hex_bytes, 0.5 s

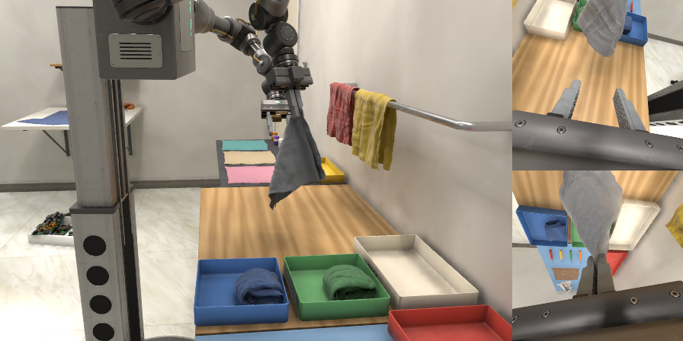R 109 165 1108, 22 88 -43, 88 1 47, 3. L 81 263 1369, 6 65 -76, -100 0 -8, 50. Base. Camera 537, 0 28 96, 100 -1 0

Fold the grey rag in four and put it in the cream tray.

80E8037FD64984B4BCFFF8298218747BE8498378B3800800800
